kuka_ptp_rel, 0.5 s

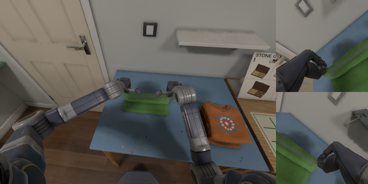R joints 17 20 -28 98 -2 -68 14, 571 -165 906, 22 0 -98, 98 -1 22, 0, tips 14 33 125, 22 46 124, 6 49 124, -10 43 56, -22 42 51. L joints 36 57 -87 93 17 -62 56, 584 85 911, 22 -3 -98, -97 13 -22, 0, tips 16 -37 125, 25 -52 126, 6 -52 125, -10 -43 56, -22 -42 51. Torso joints 604. Base. Camera 112 3 1461, 64 2 -77, 4 -100 0

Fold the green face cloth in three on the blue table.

R: PTP_REL {A1 1.51, A2 -10.67, A3 -0.48, A4 7.50, A5 -5.03, A6 6.52, A7 -1.14}
R: GRIP(0.0)
L: PTP_REL {A1 6.83, A2 -5.37, A3 -6.47, A4 7.86, A5 -10.84, A6 0.04, A7 4.53}
L: GRIP(0.1)
